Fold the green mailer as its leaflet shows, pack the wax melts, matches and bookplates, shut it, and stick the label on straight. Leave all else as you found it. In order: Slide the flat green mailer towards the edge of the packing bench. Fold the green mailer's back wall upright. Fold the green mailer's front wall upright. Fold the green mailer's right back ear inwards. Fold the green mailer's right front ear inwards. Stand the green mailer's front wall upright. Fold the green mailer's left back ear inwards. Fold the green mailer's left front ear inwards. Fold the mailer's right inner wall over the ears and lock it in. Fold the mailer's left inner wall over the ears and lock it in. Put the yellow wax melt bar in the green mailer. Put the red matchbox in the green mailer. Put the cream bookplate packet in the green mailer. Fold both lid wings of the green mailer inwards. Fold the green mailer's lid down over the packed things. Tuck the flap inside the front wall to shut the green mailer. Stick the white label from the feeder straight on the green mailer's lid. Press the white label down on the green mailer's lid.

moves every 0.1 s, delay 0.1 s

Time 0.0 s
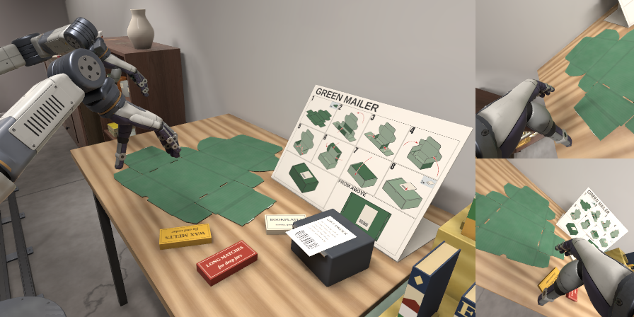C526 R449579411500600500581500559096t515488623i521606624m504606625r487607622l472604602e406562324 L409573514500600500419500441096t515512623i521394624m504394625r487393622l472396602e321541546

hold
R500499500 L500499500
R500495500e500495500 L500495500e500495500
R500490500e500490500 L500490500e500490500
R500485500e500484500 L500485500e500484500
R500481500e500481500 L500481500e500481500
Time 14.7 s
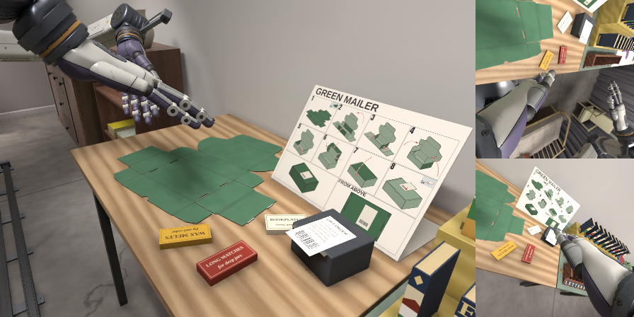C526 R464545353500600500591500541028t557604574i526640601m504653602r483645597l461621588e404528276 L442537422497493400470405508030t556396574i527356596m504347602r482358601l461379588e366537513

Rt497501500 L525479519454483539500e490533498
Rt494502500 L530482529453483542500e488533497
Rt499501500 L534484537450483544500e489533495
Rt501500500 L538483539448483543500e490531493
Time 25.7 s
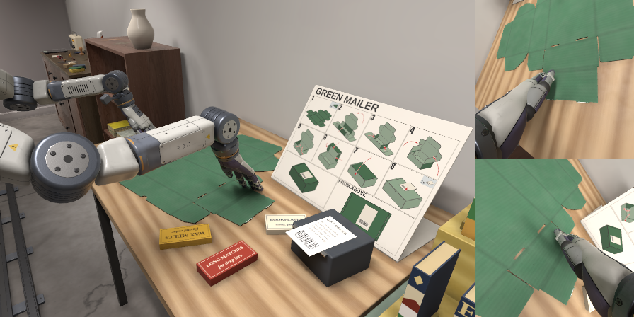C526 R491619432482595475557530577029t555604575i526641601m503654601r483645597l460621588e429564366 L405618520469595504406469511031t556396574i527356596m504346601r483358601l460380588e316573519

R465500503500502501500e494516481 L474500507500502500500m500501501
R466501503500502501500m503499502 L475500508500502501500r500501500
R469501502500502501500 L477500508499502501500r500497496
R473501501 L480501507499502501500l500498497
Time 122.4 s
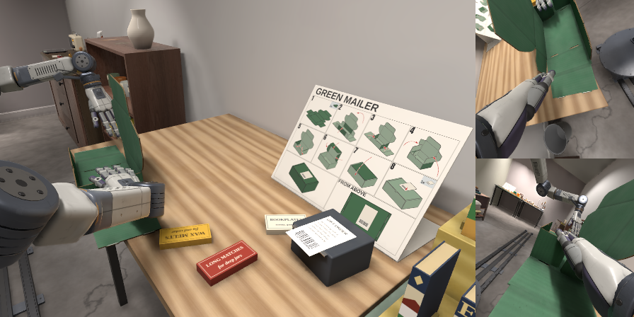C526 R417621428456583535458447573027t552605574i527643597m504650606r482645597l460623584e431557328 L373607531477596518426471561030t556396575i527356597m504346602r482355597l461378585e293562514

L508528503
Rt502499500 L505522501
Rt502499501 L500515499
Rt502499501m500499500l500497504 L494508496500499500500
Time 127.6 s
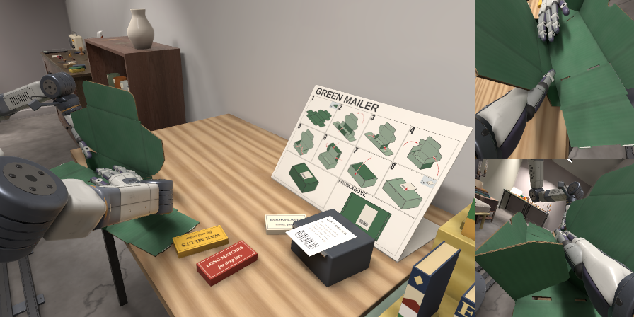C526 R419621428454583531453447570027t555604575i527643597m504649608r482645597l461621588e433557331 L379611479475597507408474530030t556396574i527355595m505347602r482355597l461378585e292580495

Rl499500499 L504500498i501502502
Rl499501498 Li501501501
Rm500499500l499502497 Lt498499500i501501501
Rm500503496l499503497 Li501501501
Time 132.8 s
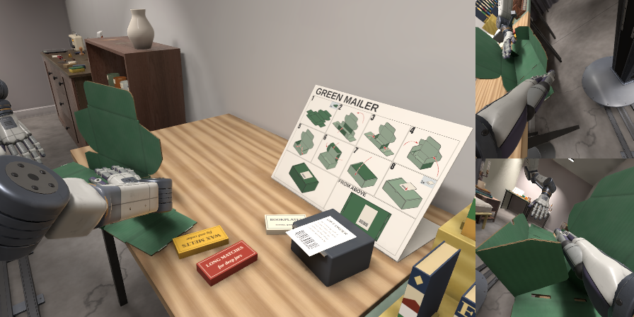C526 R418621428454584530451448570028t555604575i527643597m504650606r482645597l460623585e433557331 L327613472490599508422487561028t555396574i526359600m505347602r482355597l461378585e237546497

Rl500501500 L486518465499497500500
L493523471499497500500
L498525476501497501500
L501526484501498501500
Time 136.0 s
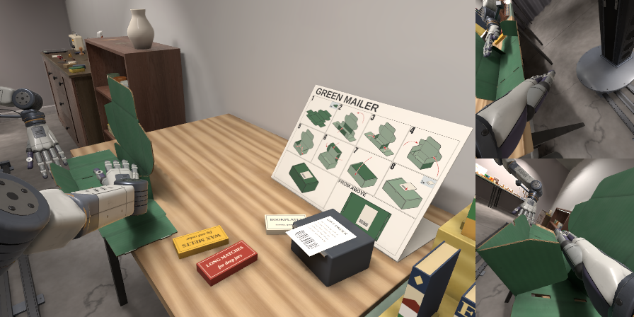C526 R415621436464583542475448582028t555604575i527643597m504650606r482645597l460623585e428559326 L335626495491599511439486578029t555396574i526359600m505347602r482355597l459376583e250556501

R498485491494500496500 L503460505500501499500
R503486490490500492500l500501499 L520471511499502499500
R507487489487500489500 L536482516498503499500
R509487489486500487500 L548489520497503499500
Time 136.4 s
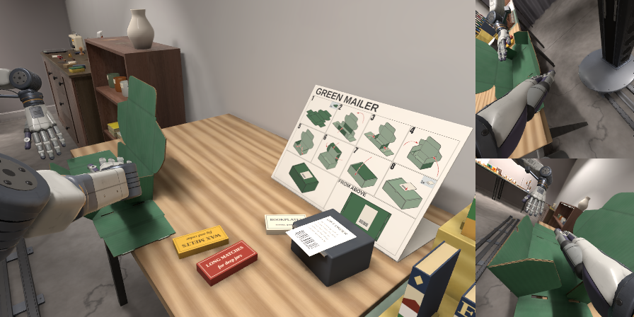C526 R415615432471590533472459586028t555604575i527643597m504650606r482645597l460624585e433551323 L339611498493599510441487579029t555396574i526359600m505347602r482355597l460377585e250550506

R508487489485499487500 L552492519498503499500
R506486490485500487500l500500499e519462509 L550495511498503499500
R505487490485501488500 L547499500498503499500
R502488491487504490500 L542505485499502499500
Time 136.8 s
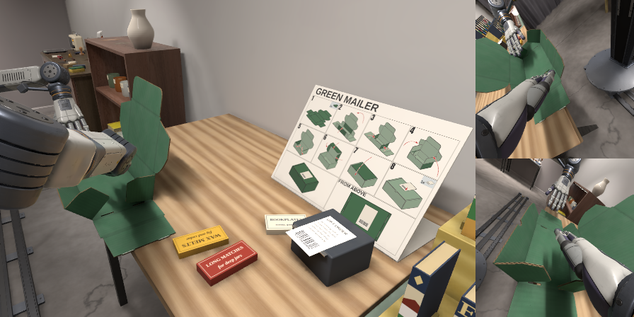C526 R419610427488598514466483592028t555604575i527643597m504650606r482645597l460623585e441535325 L359608504494600507444491582029t555396574i526359600m505347602r482355597l460377585e270562509

R499491491489507493500l500501499 L538510472499502499500
R495494492492511496500 L535513463
R491496492495515499500 L534514461499501498500
R487499493497518502500l500501498 L535514461499501498500
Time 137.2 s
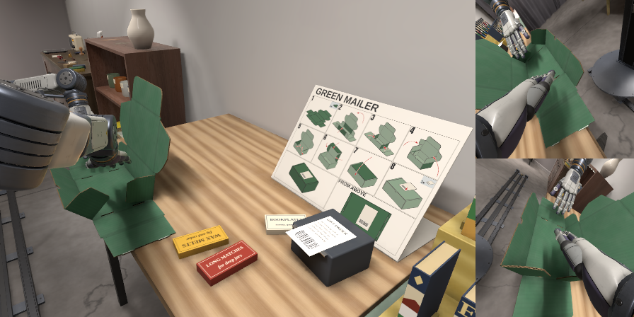C526 R418607423497600501475498597028t555604575i527643597m504650606r482645597l460623585e442530325 L375612492495600506446493584029t555396574i526359600m505347602r482355597l460377585e286570506

R485500494498519504500 L533514462
R485500496499520504500 L529515466499501499500
R485500498499520504500l500501499 L524516472
R484500499499520504500 L514518484500501499500
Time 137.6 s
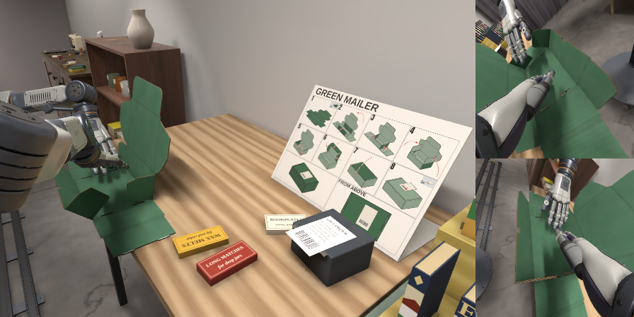C526 R412607421492600500502500600028t555604575i527643597m504650606r482645597l461622587e440534321 L388618478497600504447495585029t555396574i526359600m505347602r482355597l460377585e298577500

R484500500499520504500 L506518494
R484499501500520503500l499501498 L500520500
R485499502500520503500 L499519500
R486499503499520504500 L499512499m500501501
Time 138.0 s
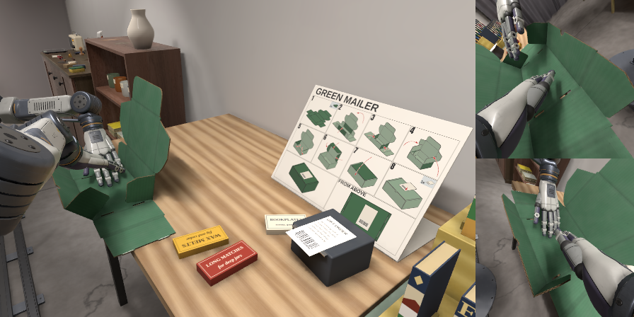C526 R406607421488599502530502596028t555604575i527643597m504650606r482645597l460623586e437540321 L391625475498600504448495585030t555396574i526358599m505345600r482355597l460377585e301579497

R487499504499520504500l500501499e498518513 L499508500m500501502
R489499506499520504500e498519516 Li501499498m500504505
R490499507499519504500l500502498 Lm500504506
R490499507499519504500l500502498 Li501499498m499504506
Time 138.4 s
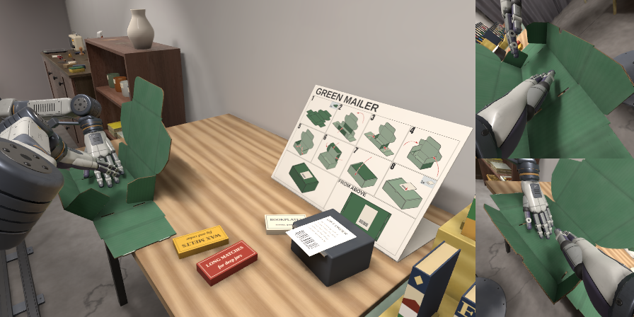C526 R400606423483598505555505583028t555604575i527643597m504650606r482645597l460623586e436548326 L391627475500600502447498585032t555396574i526356597m505343597r482354597l460377585e301580496

R490499507499519504500 Lm499505507
R492499508499518504500 Lm499507508r500501502
R494498508499515503500 Li501499498
R496499506499511502500l500499500
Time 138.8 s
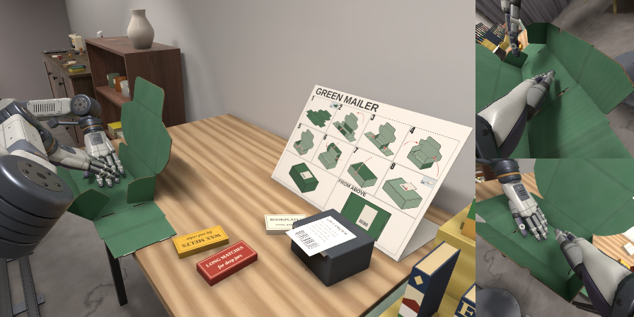C526 R396605426479597509574510567028t555604575i527643597m504650606r482645597l460624584e433557333 L391627475500600502447498585032t555396574i526356597m504343598r482354597l460377585e300580496

R498500504499507501500 Li501499497m499507508r501503503
Rl500499501 Li501498496r501504504
R500500501 Li502498495m499508509
R501500500500500500500 Li502497494m499509509r500500499
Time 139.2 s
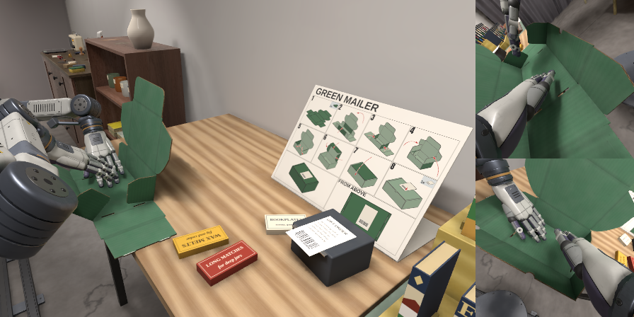C526 R395605427478597510579512560028t555604575i527643597m504650606r482645597l460623584e431562337 L391627475500600502448498585031t555396574i527356597m504344598r482355598l460377585e300580496

Li502496493m499509510r500501500
Li500496494m499509510
Li499498498m500509510
Lm500510511r501500500
R500500501 Li499500500
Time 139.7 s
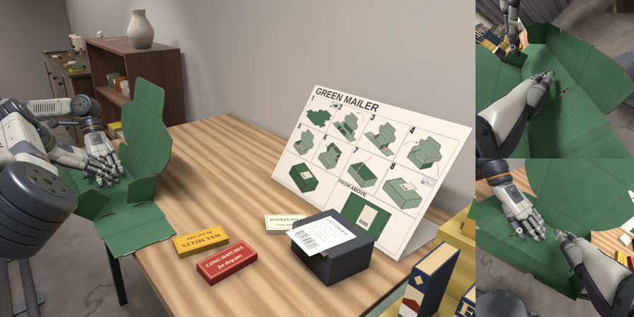C526 R395605427478597510579512560028t555604575i527643597m504650606r482645597l460623585e431562337 L391627475500600502448498585032t555396574i527354594m504344598r482355597l460377585e300580496

Li500501501m500511512
Li500502502r500500501
R500500500 Li500502502
Li500502502m500512513
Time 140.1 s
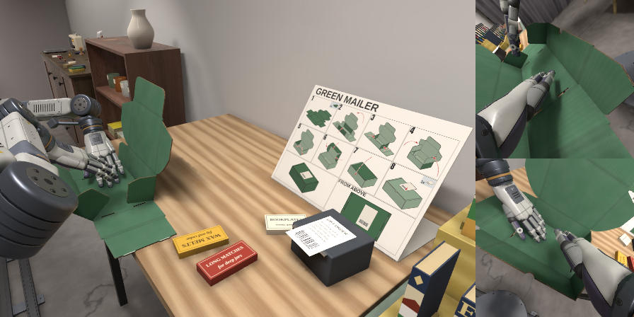C526 R395605427478597510579512560028t555604575i527643597m504650606r482645597l460623585e431562337 L391627475500600502448498585032t555396574i527355595m504344598r483355597l460377585e300580496

Li500501501
Rt503498501i499498502 Lm500513514
Rt519481511i498490510m500498501r500498502 Lm500514514
Rt522453530i496481518m500482512r502489510l502497504 Lm500514515
Rt501424544i495473521m500466517r503481516l505493508 Lm500515515
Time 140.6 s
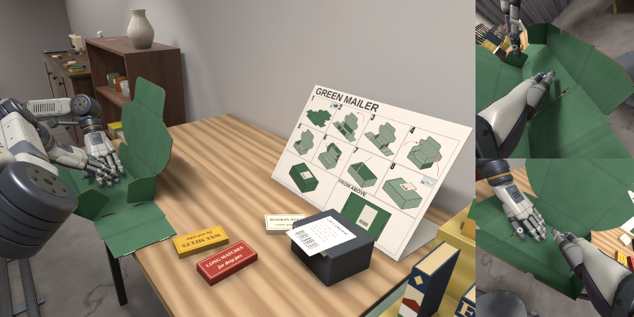C526 R395605427478597510579512560033t566595580i526638603m504648609r482644598l460623585e431562337 L391627474500600502448499585031t555396574i527357597m504345600r483355598l460377585e300580496

Rt457409541i496474517m500463514r504473519l509487513
Rt445427523i498480510m500477506r503476513l509485513
Rt456461506m500488501
Rt481480497r501490504l503493505 Lm500515514
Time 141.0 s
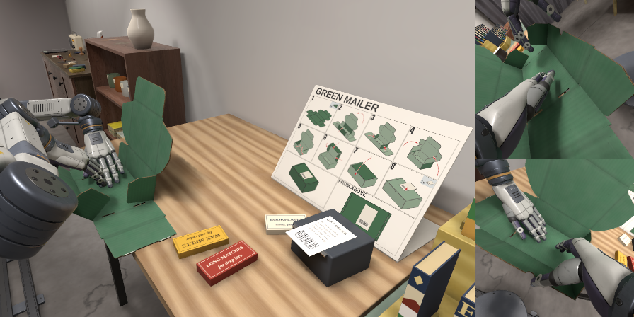C526 R395605427478597510579512560094t531500626i521608623m504610625r487614619l470609599e431562337 L391626474501600502448499585030t555396574i527357597m504346601r483355598l460377585e300580496

Rt489492497m500498500
Lm500515514
Rt495498499 Lm500515514
hold
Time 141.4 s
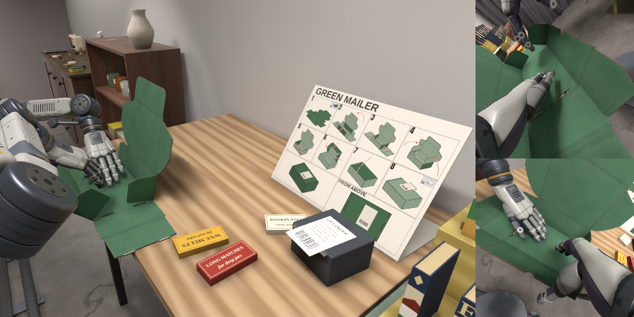C526 R395605427478597510579512560096t516489623i521606624m504607625r487607622l471604602e431562337 L391626474501600501448499585030t555396574i527357597m504346601r483355598l460377585e300580496

Lm500515514
hold
hold
hold
hold
Lm500516515
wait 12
R501510501t500501500i500499500m500499500r500498500
R501520501500501500500t500502501i500498501m500498500l500499501
R502525501
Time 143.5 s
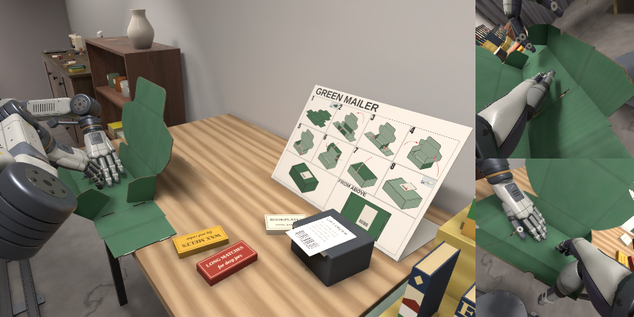C526 R395607427478597510579512560096t515488623i521605624m504606625r487606622l472604602e431562337 L391626474501600501448499585030t555396574i527357597m504346602r483355598l460377585e300580496

R504521502499501502500e499501499
R509512506497500505500 Lm501516515
R515502510495499508500
R518497513494498509500l500501499
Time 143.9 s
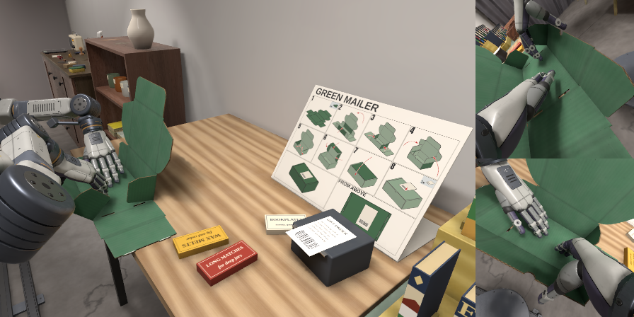C526 R397614429474596507579517559096t515489624i521604625m504605625r487605622l472602604e430563337 L391626474501600501448499585030t555396574i527357597m504346602r483355598l460377585e300580496

R520495514493497509500
R521496514493497509500
R520497514494498508500t500505502
R516501510495498508500t499506502
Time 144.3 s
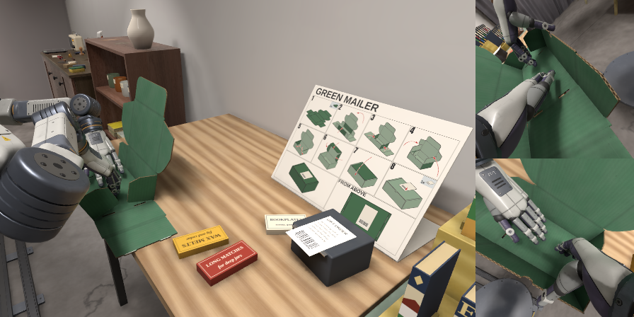C526 R404612433462592497574532559096t516485622i521604625m504605625r487605622l472600605e435558341 L391626474501600501447499585030t555396574i527357597m504347602r483355598l460377585e300580496

R510504506495498508500t499508502
R503508502495498508500t499509503
R498510499495498507500t498509503
R498509498496499505500t497509502
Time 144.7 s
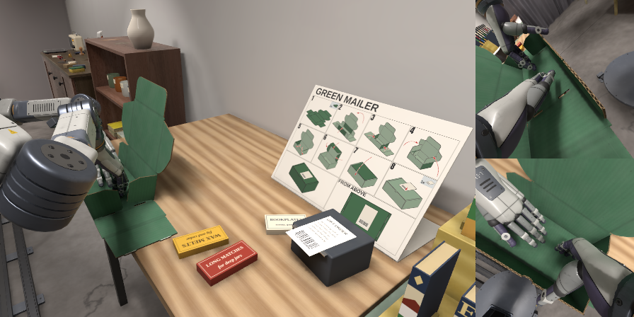C526 R406613435452587490568544559096t517486622i521604625m504605625r487605622l472600605e437557345 L391626474501600501447499585030t555396574i527357597m504347602r483355598l460377585e300580496

Rt497510503 Lm502516515
Rr500498501
Rt497508502
hold
L496501504
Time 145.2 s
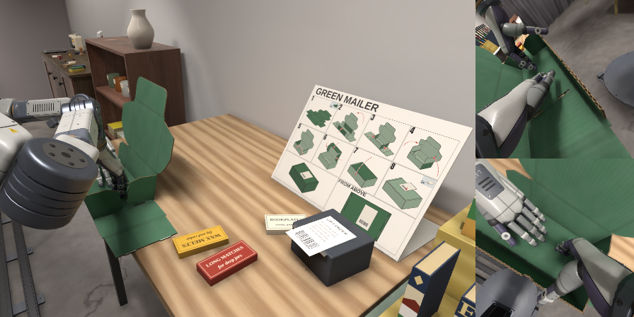C526 R406613435452587489568545558096t516487623i521604625m504605625r488606621l472600605e437557346 L391626474501600501447499585030t555396574i527357597m504347602r483355598l460377585e300580496

Rt497510502r499497501 L492490507
L488483517503501504500
Rt496510502 L485483530502502503500m503515512
Rt496509502 L484486541501503502500m502508505
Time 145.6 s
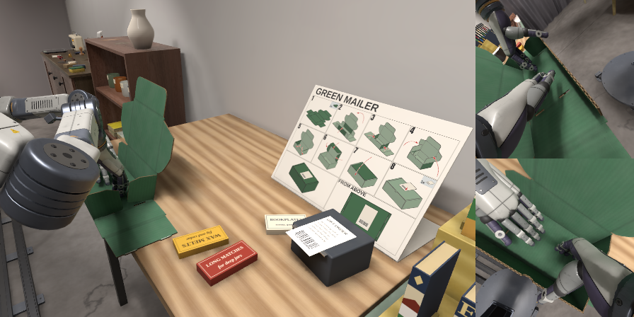C526 R406613435451587489568545558096t516489623i521604625m504604625r488606621l472600605e437557346 L388622476499600503448497585025t555396574i527357597m505357612r483355598l460377585e299578498

Rr499497501 L483490546500503501500m499492493
L483493549500503500500m498486489
L483494550500504500500m498487489
L484494550500504500500m499491491
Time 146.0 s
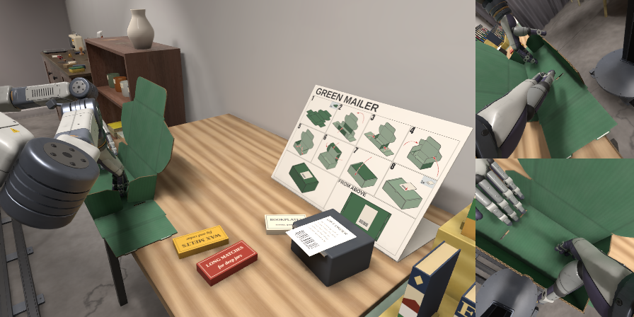C526 R406613435451587489568546558096t515489623i521604625m504604625r488606621l472600605e437557346 L381618494498600503451496587025t555396574i527357597m505356611r483355598l460377585e294572505

Rr499497502 L485495549500504500500
L490496547500503500500
Rr499496502 L498500543500502501500
Rt497508501 L511504538500502501500
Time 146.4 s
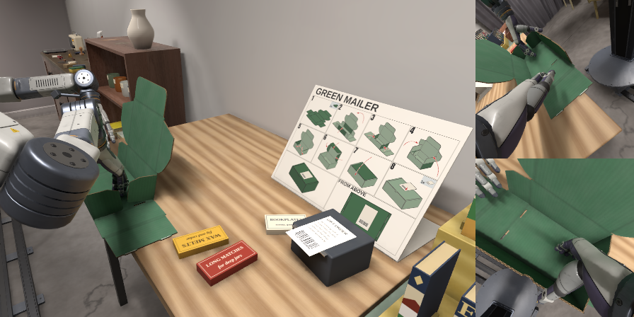C526 R406612435451587489568545558096t515489623i521604625m504605625r488606622l472600604e437557346 L375616514499600503456497590030t555396574i527357597m504347603r483355598l460377585e292566510

L522508532
Rt497507501 L532511527500501500500
Rt497504500 L539514523
L541514515
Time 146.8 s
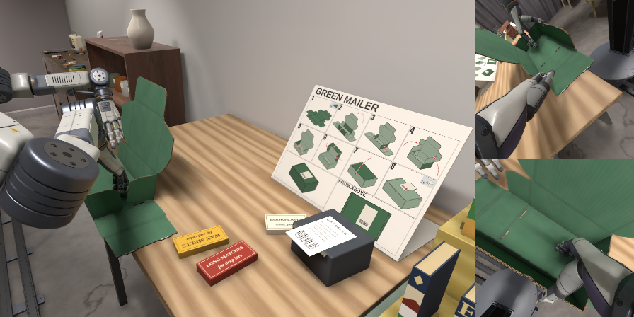C526 R406613435452587489568545558096t515491623i521604625m504605625r488605622l472600604e437557346 L382618527499600502458497591030t555396574i527357597m504347602r483355598l460377585e306563512

Rr498497501 L538512503
L531510489
L524506477
L512502473501499500500
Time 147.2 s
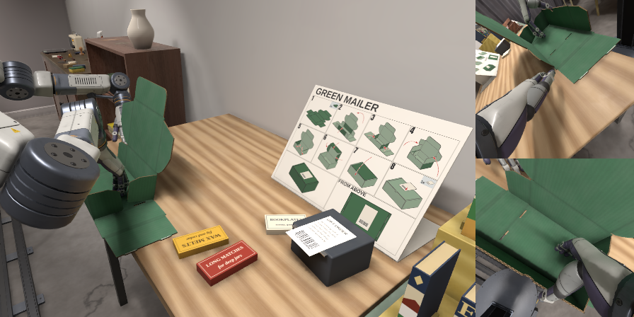C526 R406613435452587489568545558096t515493623i521604625m504604625r488604622l472601604e437557346 L397623529499600502458497591030t555396574i527357597m504347602r483355598l460377585e324560509

L495499477501498500500
Rr498498501 L482496484502496501500
L477494487502496501500
L478493487502495501500
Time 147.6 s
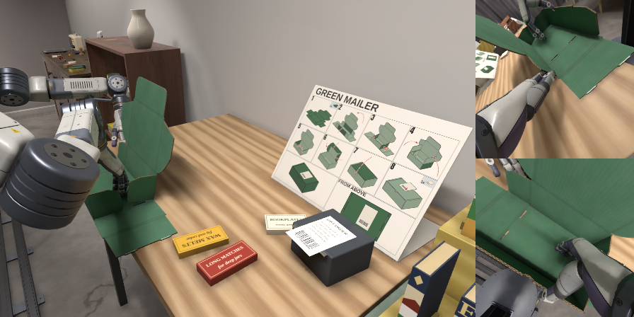C526 R406613435452587489568545558096t515493623i521604625m504604625r488604622l472601604e437557346 L396622520498600504456495589030t555396574i527357597m504347602r483355598l460377585e318565508

L481494486502495501500
L486495488501496501500
L491496491501497501500
Rt498501500r499499500 L496498495500498501500i502499499
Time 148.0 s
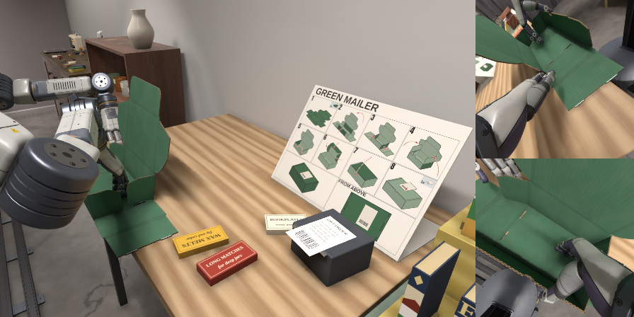C526 R406613435452587489568545558096t514493623i521604625m504604625r487604622l472601604e437557346 L388619515496600507450492586029t555396574i525357598m504347602r483355598l460377585e305568508

L499500498
Li503499499
Rt499502500
Li503499499
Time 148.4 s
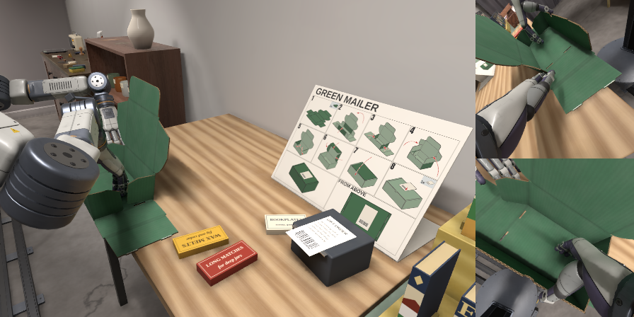C526 R406613435452587489568545558096t514492623i521604625m504604625r488604621l472601604e437557346 L387619514495600508448491585029t555396574i526357597m504347602r483355598l460377585e303568508

Rm499500501
Rr498500501
Rm499501501 L495498493501497501500i502498498
Rr498501501 L486493481503492502500
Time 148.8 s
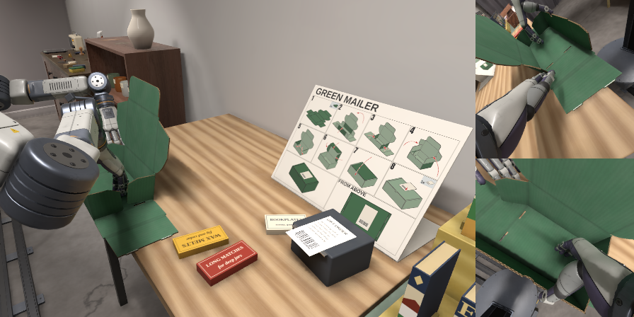C526 R406613435452587489568545558096t515492623i521604625m504604625r487603622l472601604e437557346 L387619514495600508448491585029t555396574i527357598m504347602r483355598l460377585e303568508

L480490470505488503500i502498497
Rt499502501m499502500 L482489466505486504500i502499498
Rr498502500 L488491464504486504500i502498498
Rt500502501 L493493464503486504500i501499498
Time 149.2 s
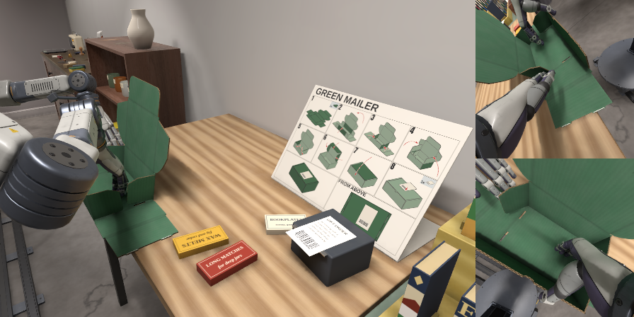C526 R406613435452587489568544558096t515491623i521604625m504604626r487604622l472602604e437557346 L379615502489599513434483574030t555396574i528356596m504347602r483355598l460377585e293570507

L497496463503486504500i500500499
Rm499502500r499502500 L500498462502485504500i498501501m501499498
Rr499502499 L504499462502484503500i498501501
Rt500504501r499502499 L508500464501483503500m502498497
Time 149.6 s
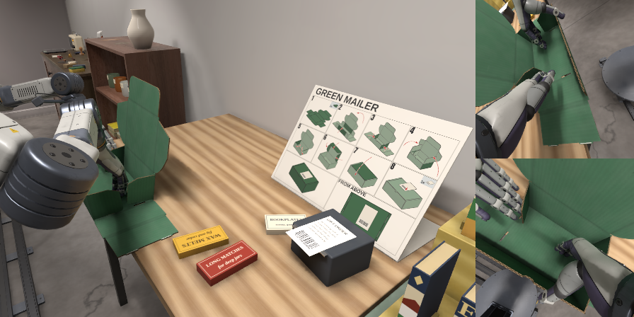C526 R406613435452587489568545559096t515490623i521604625m504604626r487604622l472602604e437557346 L378613487481597514422477558029t555396574i528356595m504348604r483355598l460377585e290573503

Rr499502499 L513502466501482502500i500501501
L518503470501481502500m501498498
Rr499503500 L519504474501482502500m500499500
Rm499501500 L519503482500484502500m499500501
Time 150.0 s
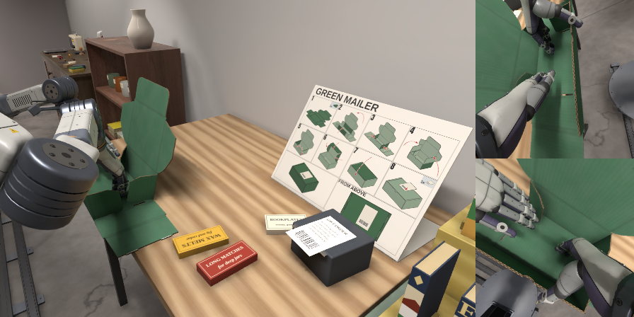C526 R406613435452587489568545559096t515490623i521604625m504605625r487605621l472602604e437557345 L383614474476597510410474536030t555396574i527357597m505346601r483356598l460377585e295579496

L515503490500488501500r499499498
L509502496
Rt500503500
Lr500499499
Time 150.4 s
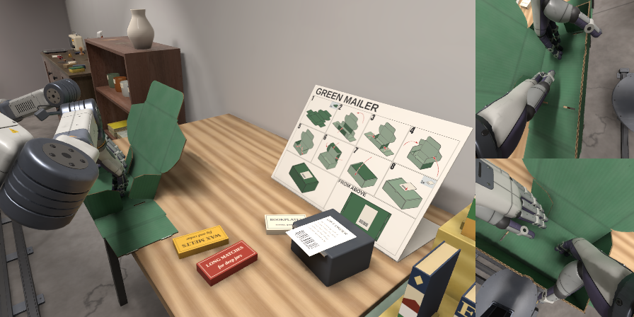C526 R406613435452587489568545558096t515491623i521604625m504605625r488605622l472602604e437557345 L387614470473596506407473523030t555396574i527357597m504346602r482356598l460377585e301583491

L501501501r500500501
hold
Lr500499499
hold
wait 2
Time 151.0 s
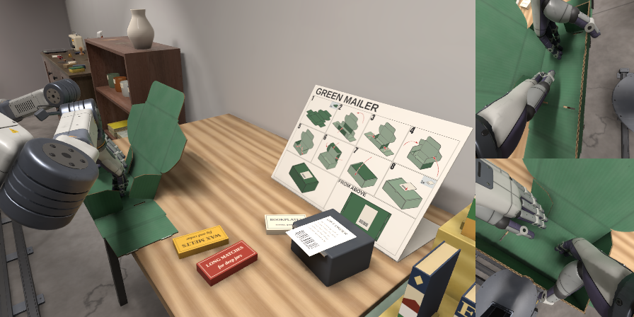C526 R406613435452587489568544558096t516492623i521604625m504604625r488604622l472602604e437557345 L387614470474596506407473523030t555396574i527357597m504346602r482355597l460377585e301583491

L500501501
Rt499502501m498501501 L499500502500501500500
Rr498504499 L495499508500506500500
L488498516499513499500
L484498522499517499500
